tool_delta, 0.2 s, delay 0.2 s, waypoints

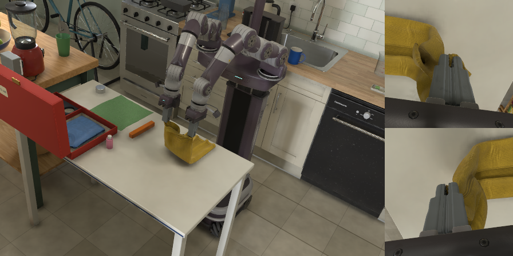R 7 1032 1503, -8 99 -10, 59 13 80, 3. L 125 1039 1422, -9 99 -12, -59 -14 -80, 4. Base. Camera 2048, 7 58 81, 99 -12 0

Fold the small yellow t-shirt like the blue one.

R500500499499500500497 L500500500500500499496 B500500500
